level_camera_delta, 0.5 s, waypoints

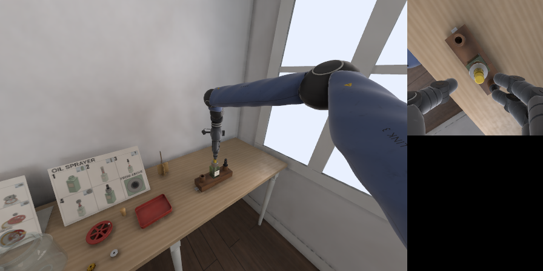R 74 475 723, 1 100 0, 10 0 99, 59, tips 0 -41 176, 15 40 178, -15 40 178. Base. Camera 715, 0 44 90, 100 0 0

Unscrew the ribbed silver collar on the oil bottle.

R499584505500500500501t500499501i500500501m500500501 B500500500
